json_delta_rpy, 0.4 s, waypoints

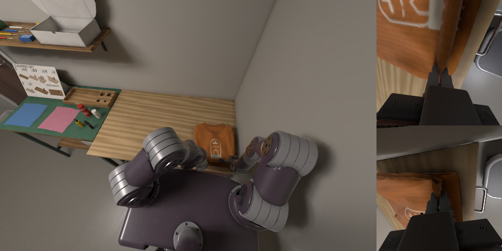R 351 -231 873, 45 3 -89, -89 -3 -45, 8. L 339 -25 872, 44 2 -90, -90 -3 -44, 8. Base. Camera 11 8 1821, 53 8 -85, 15 -99 0

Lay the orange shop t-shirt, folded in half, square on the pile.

{"right": {"position": {"x": -5.4, "y": -0.7, "z": -4.5}, "rotation": {"roll": -0.1, "pitch": 0.2, "yaw": 0.1}, "grip": 0.06}, "left": {"position": {"x": -5.4, "y": 0.2, "z": -4.1}, "rotation": {"roll": 0.0, "pitch": 0.7, "yaw": 0.0}, "grip": 0.06}, "base": {"forward": 0.0, "left": 0.2, "turn_left": 0.0}}
